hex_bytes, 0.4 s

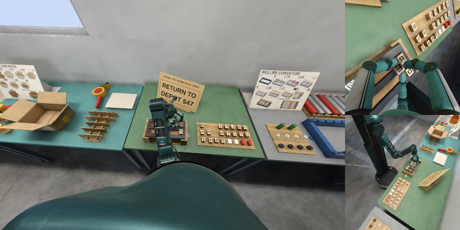R 37 601 393, 55 83 -4, 35 -27 -89, 24, tips 0 -23 152, 11 6 148, -22 13 151. Base. Camera 1554, 0 81 59, 100 0 0

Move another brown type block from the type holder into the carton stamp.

7CC7E2823800800800EFF800800800800800800800800800800800800
